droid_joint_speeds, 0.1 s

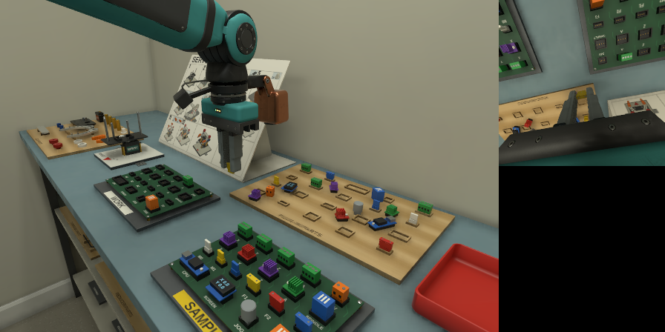R joints 5 2 105 0 73 8, 663 -59 89, 0 -1 -100, 23 97 -1, 18. Camera 216 -405 313, 77 52 -38, 56 -83 0

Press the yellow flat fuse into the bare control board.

[-0.38, -0.15, 0.17, 0.01, -0.01, 0.41, 1.00]
